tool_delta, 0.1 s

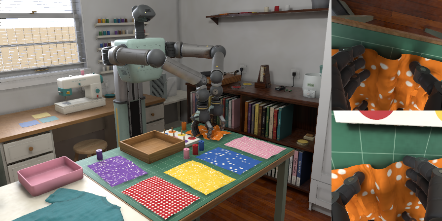R 189 607 1639, -2 100 1, -75 -2 66, 68, tips 0 -46 145, 23 34 147, 0 40 147, -23 40 146. L 282 607 1742, -2 100 1, 76 2 -65, 73, tips 0 47 145, 23 -43 147, 0 -44 147, -23 -35 146. Base. Camera 624, -1 27 96, 100 4 0

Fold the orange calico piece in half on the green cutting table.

R500500502500500500482t500505500i500495500m500495500r500495500 L500501503500500500482t500495500i500505500m500504500r500505500 B500500500
